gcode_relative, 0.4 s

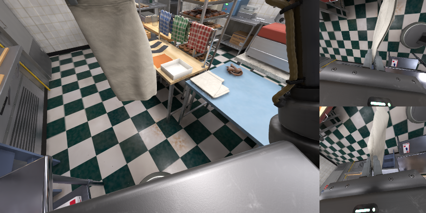R 607 -37 1459, 25 29 -92, -96 -5 -28, 6. L 600 118 1452, 28 -4 -96, -96 -5 -28, 7. Base. Head -14 52. Camera 124 -17 1497, 60 -15 -78, -25 -97 0

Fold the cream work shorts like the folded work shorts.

T1 G91 G1 X0.4 Y-1.3 Z0.0 A0.0 B0.0 C0.0 S6.0
T2 G91 G1 X0.0 Y-0.4 Z0.1 A0.0 B0.0 C0.0 S7.4
M100 (base) 24.0 -0.5 -2.4
